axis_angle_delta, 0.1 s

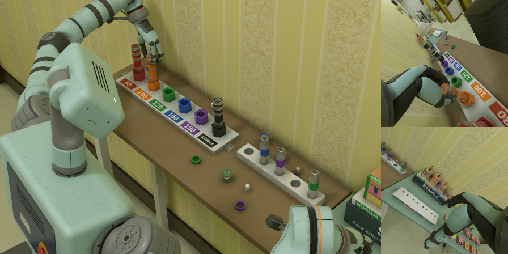R 317 -471 329, 0 0 -100, 100 0 0, 81, tips 13 -10 103, 18 89 104, 3 90 105. L 509 481 126, -1 0 -100, -17 99 0, 24, tips 13 -21 105, 20 -57 105, 5 -58 105. Base. Camera -212 -875 1237, 39 63 -67, 82 -57 -5

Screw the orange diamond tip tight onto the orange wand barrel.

right position: 0.0 0.0 0.0; rotation: 0.94 -0.31 -0.16 0.1
left position: -0.1 0.1 -0.1; rotation: 0.00 0.00 1.00 20.0; gripper: 2.9; thumb: 0.0 0.3 0.0; index: 0.0 -0.2 0.0; middle: 0.0 -0.4 0.0
base: 0.0 0.0 0.0
